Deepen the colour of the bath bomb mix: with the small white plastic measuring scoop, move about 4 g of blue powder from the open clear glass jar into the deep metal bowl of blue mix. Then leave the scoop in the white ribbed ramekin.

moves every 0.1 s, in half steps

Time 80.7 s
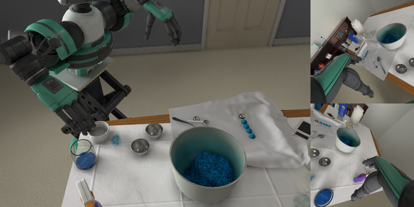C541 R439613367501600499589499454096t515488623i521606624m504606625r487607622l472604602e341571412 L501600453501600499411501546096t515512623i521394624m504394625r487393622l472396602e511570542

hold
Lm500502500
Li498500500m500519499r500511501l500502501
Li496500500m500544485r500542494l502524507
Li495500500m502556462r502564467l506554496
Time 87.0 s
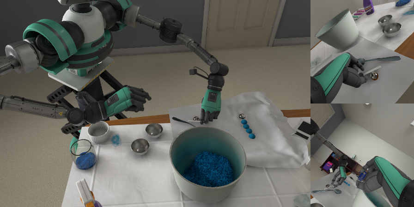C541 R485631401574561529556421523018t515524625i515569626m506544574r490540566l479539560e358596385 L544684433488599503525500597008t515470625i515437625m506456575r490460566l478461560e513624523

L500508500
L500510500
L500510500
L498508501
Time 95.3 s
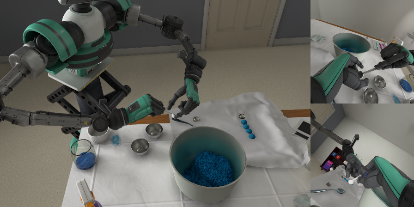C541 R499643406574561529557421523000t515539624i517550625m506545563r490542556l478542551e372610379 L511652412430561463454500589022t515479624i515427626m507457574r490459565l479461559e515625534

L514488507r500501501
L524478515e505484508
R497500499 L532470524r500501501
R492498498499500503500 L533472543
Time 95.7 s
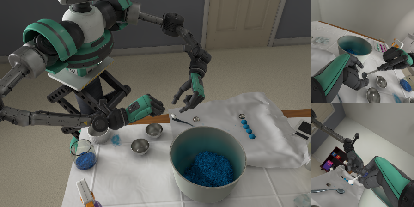C541 R499643405574561529557421523000t515539624i517550625m506545563r490542556l478542551e372610379 L517647416430562463454501589022t515479624i515427626m507457574r490460566l478461560e516623536

R481498496499500506500 L526480562
R457494489494500513500 L518486584
R433490484491500523500 L512492597
R415488478490500528500 L508496602503500501500e494494594
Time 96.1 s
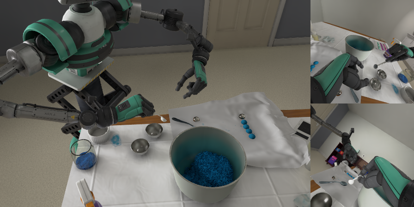C541 R488642403566571526566429526000t515539624i517550625m506545563r490542556l478542551e365602381 L521645434431562463453501588022t515479624i515427626m507457574r490460566l478461560e517623551

R407488477489500531500 L505496597e490490587
R404490476488500534500 L504496573e489494564
R404490476487500535500 L504498547e490498540
R403490474487500535500t504517494r500501500 L502500522e495498518
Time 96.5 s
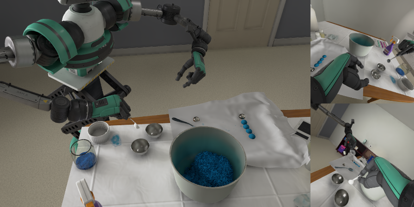C541 R467641397547586518581450531000t515539624i517550625m506545563r490542556l478542551e352582393 L522644448431562463453500588022t515479624i515427626m507457574r490460566l478461560e515621566

R403490474488498534500 L500500507
R403490474488498534500
R403490474488500534500
R404490476488500534500e497434573
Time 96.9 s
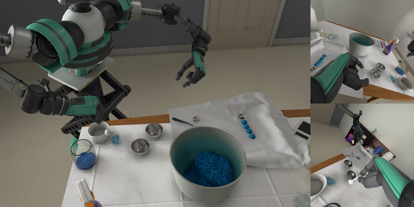C541 R445640392525596509590473534000t515539624i517550625m506545563r490543556l478542551e349563409 L522644449430562464453499588022t515479624i515427626m507457574r490460566l478461560e514621567

R407490477488498534500e489462564
R414494477489498531500e483484551
R425500479491500527500e483494537
R449504487493500519500e487500520
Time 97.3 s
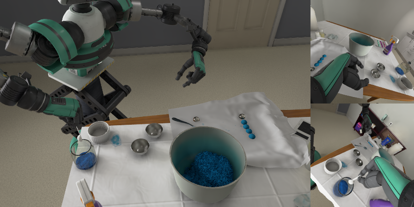C541 R427639387505600502594495535000t515539624i517550625m506545563r490543556l478542551e345558420 L522644448430562464453499589022t515479624i515427626m507457574r490460566l478461560e514621567

R472506494498498511500e493504507
R489506498499498506500e500502500
hold
hold
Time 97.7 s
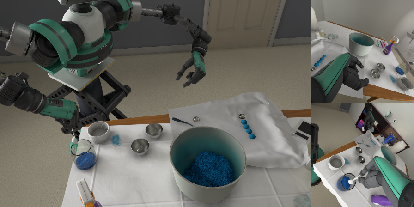C541 R425640386502600501593498535000t515539624i517550625m506545563r490543556l478542551e344558421 L522644448430562464453499589022t515479624i515427626m507457574r490460566l478461560e514621567

hold
R499512498e492514491
R497530499e486526483
R494550499501500497500e490526478
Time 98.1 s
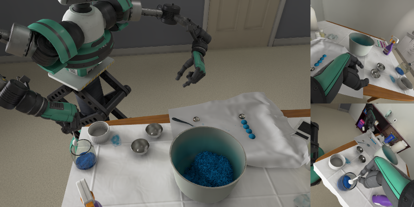C541 R425644386502600501593498535000t515539624i517550625m506545563r490543556l478542551e343561419 L522644449430562464453499588022t515479624i515427626m507457574r490460566l478461560e514621567

R493564497e499522472
R493570497t505517493e503522467
R493568497
R493558497499500498500
